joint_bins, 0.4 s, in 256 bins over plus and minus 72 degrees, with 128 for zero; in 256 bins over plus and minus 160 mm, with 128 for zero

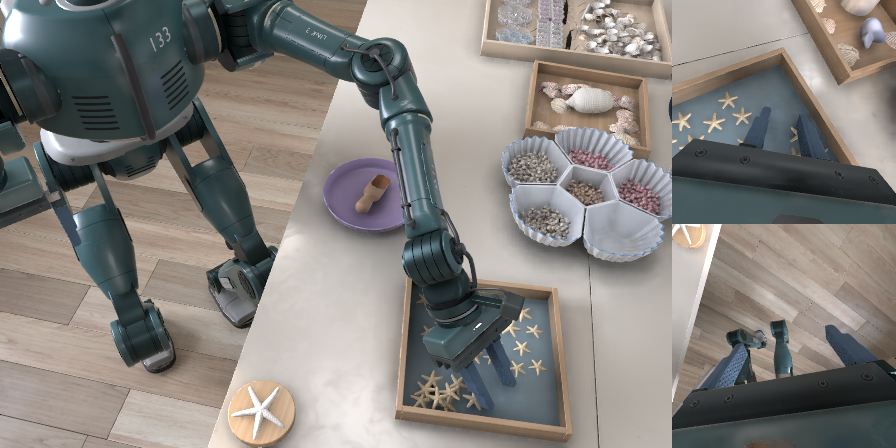R joints 123 53 -92 109 -62 106 -120, 377 -227 219, 0 0 -100, 0 -100 0, 110. L joints 96 20 -117 50 77 -44 54, 756 229 23, 67 11 -74, 17 -99 0, 37. Torso joints 188. Camera 941 -145 797, -54 34 -77, 54 84 0

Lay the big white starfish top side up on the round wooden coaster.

128 128 128 128 128 128 128 255 129 128 128 129 127 126 130 86 128
